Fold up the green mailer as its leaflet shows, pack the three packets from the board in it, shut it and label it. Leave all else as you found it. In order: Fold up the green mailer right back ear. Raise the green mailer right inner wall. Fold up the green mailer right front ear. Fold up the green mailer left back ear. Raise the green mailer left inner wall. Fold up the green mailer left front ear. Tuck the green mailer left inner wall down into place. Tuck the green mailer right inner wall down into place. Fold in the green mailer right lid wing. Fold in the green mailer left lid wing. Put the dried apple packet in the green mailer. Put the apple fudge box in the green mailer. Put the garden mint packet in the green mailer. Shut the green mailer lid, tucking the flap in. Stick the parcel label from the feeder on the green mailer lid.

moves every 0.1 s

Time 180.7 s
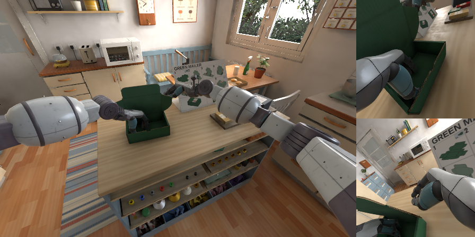C538 R484603432414547482479500598000t521548652i530567654m506567654e608588330 L450632391515599494463500407059t522482654i530402655m506404652e369553278 E481538

R542503513499518500500t500501501i500497500m500497500e538484485 L499510505489499495500m500499502
R533503509500515500500t500503501m500497500e530487488 L498508503487499496500t500499500
R516501504t500501500i500499500m500500501e515493494 L498506502486500497500t500502500m499494504
R502502502t501505499i500497499m500499500 L498506503486500497500m499493505
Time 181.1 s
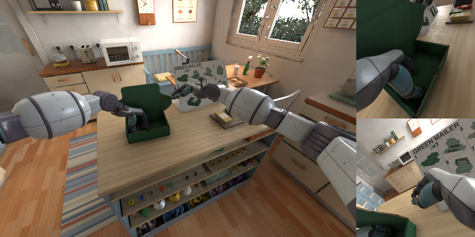C538 R495603435412547496495500600000t521549653i530565655m506565655e619583325 L450631392520596480464488408057t522481654i530402655m506405652e373554282 E481538

Rt501510497i499493498m500497499 L498506504485499497500m499493505
Rt501512496i499491497m500496498 L499507503487499498500
Rt500504499i500496499m500499500 Lm498491504
Rt501502499i500497499 Lm498490504
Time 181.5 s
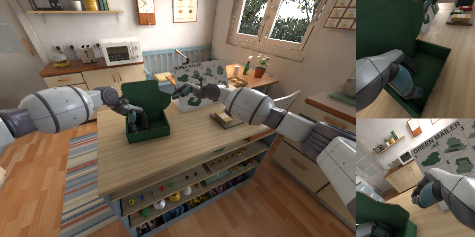C538 R495603435412547496495500600000t521551653i530565655m506563654e619583325 L450629393523593471464480409057t522482654i530402655m507406654e377554285 E481538

Ri500498499 Lm498489504
L499510499495500500500
Ri500498499 Lm498488503
Lm497487503
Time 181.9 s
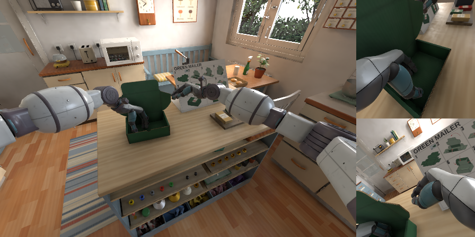C538 R495603435412547496495500600000t521550653i530565655m506563654e619583325 L450629393522593470464479409058t522482654i530402655m506405654e377554286 E481538

Lm497486503
R495502499t500502499
R490502495 Lm498485503
R486502492
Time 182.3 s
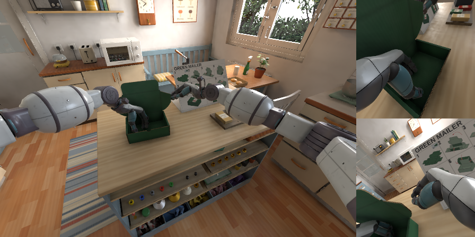C538 R492603434412547496495500600000t521550653i530565655m506563654e619583325 L450629393522593470464479409058t522482654i530402655m506405654e377554286 E481538

R485503491 Lm498484503
R489503488 Lm498483503
R494503484499499500500
R499503487500497500500t501502500i500499500m500501500 Lm498482503
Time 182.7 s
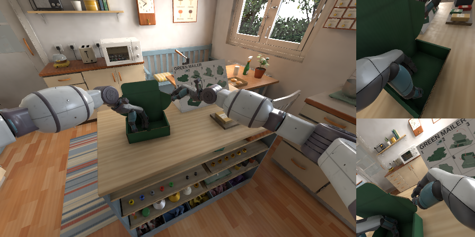C538 R489603428412547496495500600000t520550652i530565655m506563654e620584324 L450629393522593470464479409058t522482654i530402655m506404654e378554286 E481538

R499503493500496500500t501500500i500501500m500502500
R498502498500496500500t501495500i500505500m500507500 Lm498482503
R498502499499496500500t500496500i500504500m500503500 Lm498481503
R496502498499495500500t501495501m500505500
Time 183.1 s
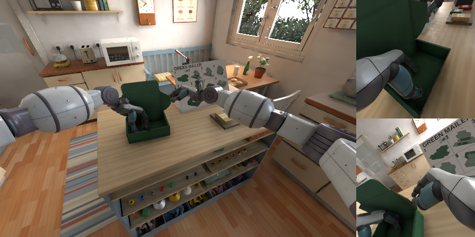C538 R488603425412547491490500599000t521549652i530569655m506568654e621584324 L450629393522593470464479409059t522482654i530402655m506404654e377554286 E481538

R495503497500494500500t501495502e497498503
R492503496500493500500t501491502i500504500m500506501 Lm498480503
R490503496499492500500t501486502i500508500m500508501
R490503497499494500500t502481501i500511500m500510500 Lm498479503
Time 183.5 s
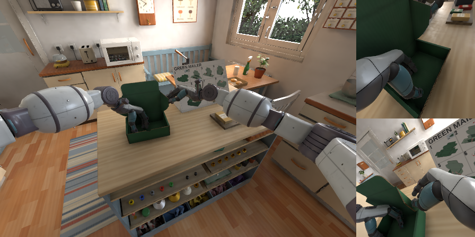C538 R486603423414547481479500598012t521543653i530575655m506576655e619585325 L450629393522593470464479409059t522482654i530402655m506403654e377554286 E481538

Rt502480500i500509500m500508500
Rt502483500 L499511501
Rt501489500m500502500 Lm498478504
hold
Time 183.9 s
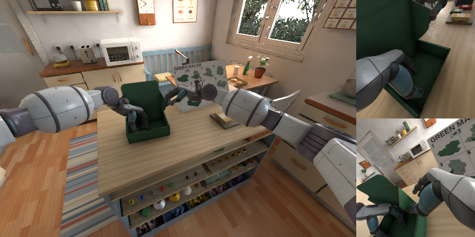C538 R485603422414547481478500598035t522527653i530582655m506582655e618585326 L450629393522593470464479409059t522482654i530402655m506403654e377554286 E481538

Rt501497501
Rt501496500i500503500m500503500 Lm498477503
R494502501500497500500t501498500
R488502499500493500500i500504500m500504500
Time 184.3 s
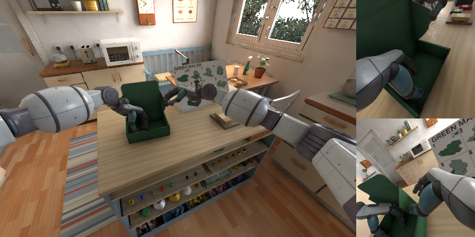C538 R485603422414547480477500597039t522525653i530584655m506584655e617586326 L450629393522593470464479409059t522482654i530402655m506403654e377554286 E481538

R484502498500491500500 Lm498476504
R483502498499492500500t500500501
R483502498499492500500
R482503499500493500500t500499501i500498500m500499500 Lm498475503
